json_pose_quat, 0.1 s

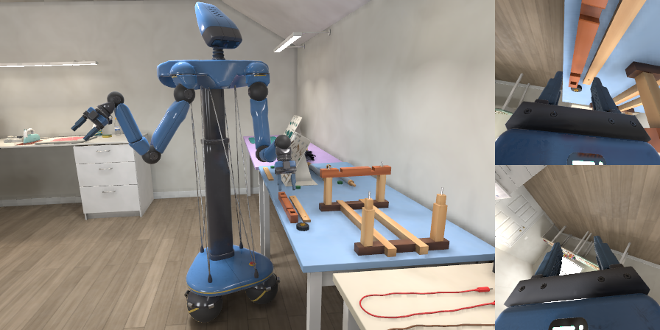R 166 -725 1207, 13 -75 -65, 44 63 -64, 60. L 569 124 928, 45 -16 -88, 33 94 0, 55. Base. Camera 1793 -582 1371, -90 38 -23, 39 92 -3
{"right": {"position": [0.166, -0.725, 1.207], "rotation": [0.154, 0.179, 0.890, -0.391], "gripper": 0.060}, "left": {"position": [0.569, 0.124, 0.928], "rotation": [0.242, 0.161, 0.956, -0.041], "gripper": 0.055}, "base": [0.000, 0.000, 0.000]}

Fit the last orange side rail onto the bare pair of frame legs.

{"right": {"position": [0.167, -0.725, 1.207]}, "left": {"position": [0.569, 0.124, 0.918], "rotation": [0.246, 0.166, 0.954, -0.040]}}
